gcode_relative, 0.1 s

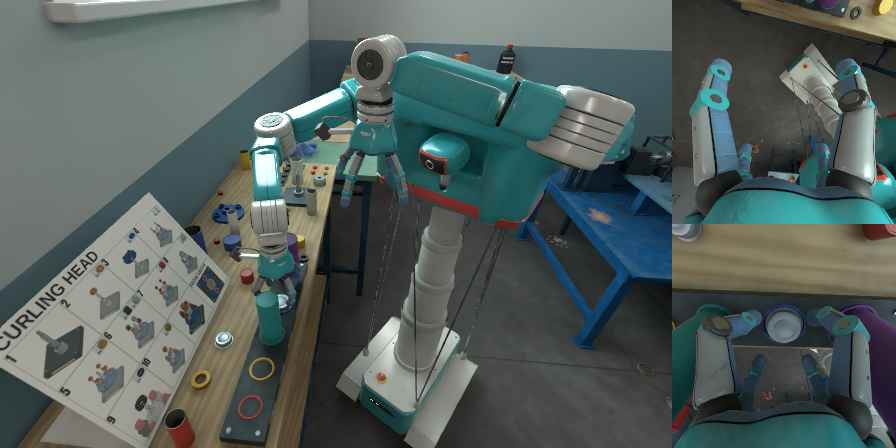R 532 -179 63, -1 0 -100, -99 15 1, 66, tips 0 -40 123, 40 0 123, 0 40 123, -40 0 123. L 418 -23 356, 0 0 -100, 0 -100 0, 126, tips 0 73 123, 73 0 123, 0 -73 123, -73 0 123. Base. Camera 902 287 663, -64 -51 -57, -63 77 2

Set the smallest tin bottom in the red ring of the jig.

T1 G91 G1 X-1.0 Y-1.8 Z20.8 A0.0 B0.0 C0.0 S66.5
